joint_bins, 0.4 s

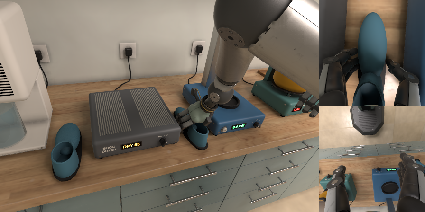R joints 133 8 -93 118 -70 39 116, 334 43 235, 0 0 -100, 0 100 0, 126, tips 0 -75 145, 23 74 147, 0 74 147, -23 74 147. L joints -49 135 24 117 -40 -13 -122, 562 346 26, 42 8 -91, 0 -100 -9, 60, tips 0 44 145, 23 -40 147, 0 -34 146, -23 -41 147. Torso joints 742. Camera 48 692 525, 76 -31 -57, -32 -94 8

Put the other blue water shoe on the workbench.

128 128 128 128 128 128 128 255 128 128 128 128 128 128 128 128 128 128 128 128 128 128 128 129 128 127 128 195 128 139 128 128 119 128 128 112 128 128 118 128 128
